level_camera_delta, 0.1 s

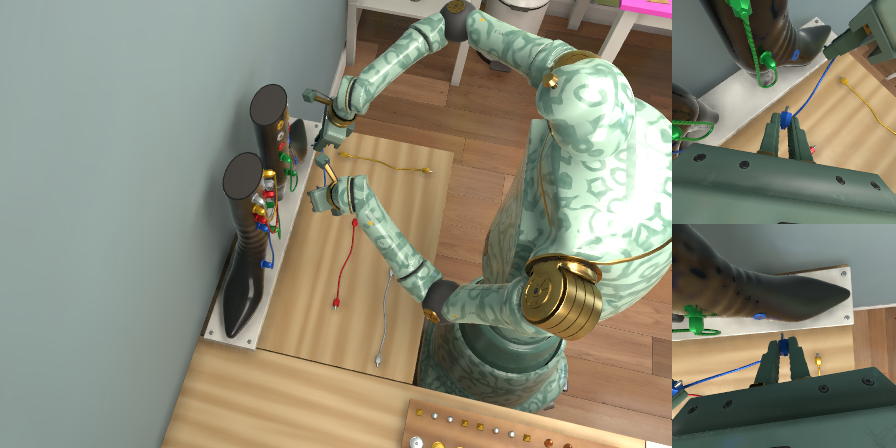R -20 1333 957, -38 92 4, 11 0 99, 14. L -13 1318 800, -33 81 49, 90 10 43, 12. Base. Camera 1459, 1 88 48, 100 -2 0

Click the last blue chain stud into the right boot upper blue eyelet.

R498509503500501499486 L496497495504486490488 B500500500
